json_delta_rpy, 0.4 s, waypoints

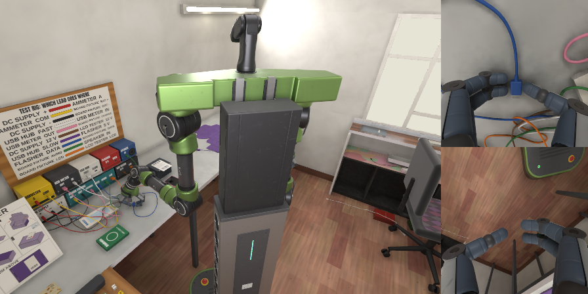R 317 -385 929, 0 0 -100, 11 99 0, 19, tips 0 -19 130, 12 18 130, -12 18 130. L 347 488 798, 3 -4 -100, 4 100 -4, 21, tips 0 21 126, 12 -18 129, -12 -17 130. Base. Camera -712 260 1757, 84 -21 -50, -23 -97 2

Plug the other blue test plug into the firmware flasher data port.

{"right": {"position": {"x": 0.0, "y": 0.3, "z": 0.2}, "rotation": {"roll": -0.1, "pitch": 0.1, "yaw": 0.0}, "grip": 0.16, "thumb": {"thumb_x": 0.0, "thumb_y": 0.1, "thumb_z": 0.1}, "index": {"index_x": 0.0, "index_y": -0.1, "index_z": 0.1}, "middle": {"middle_x": 0.0, "middle_y": -0.1, "middle_z": 0.1}}, "left": {"position": {"x": -1.3, "y": 0.6, "z": 1.1}, "rotation": {"roll": -0.1, "pitch": 0.1, "yaw": 0.5}, "grip": 0.20, "thumb": {"thumb_x": 0.0, "thumb_y": 4.8, "thumb_z": 2.9}, "index": {"index_x": 0.0, "index_y": 0.0, "index_z": 0.9}, "middle": {"middle_x": 0.0, "middle_y": -0.2, "middle_z": 0.9}}, "base": {"forward": 0.0, "left": 0.1, "turn_left": 0.0}}
